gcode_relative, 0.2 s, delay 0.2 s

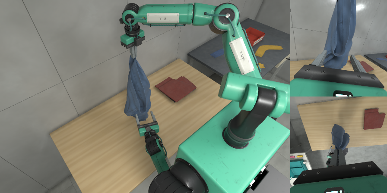R 647 -43 711, 1 1 -100, 9 -100 -1, 3. L 509 8 385, 91 -42 1, -42 -91 1, 80. Base. Camera 7 396 1287, 51 -41 -76, -63 -78 -1

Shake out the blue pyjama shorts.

T1 G91 G1 X0.0 Y0.3 Z0.0 A0.0 B0.0 C0.0 S4.5
T2 G91 G1 X14.7 Y-7.4 Z0.0 A0.0 B0.0 C-1.0 S80.0
